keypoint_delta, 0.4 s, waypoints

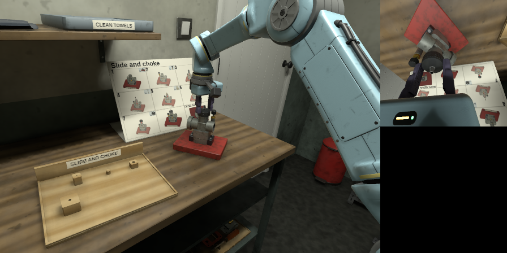R 47 269 727, 0 100 1, -80 0 -59, 41. Base. Camera 420, 2 42 91, 100 -6 0

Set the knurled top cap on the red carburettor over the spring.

R496500517501500449501500551 B500500500
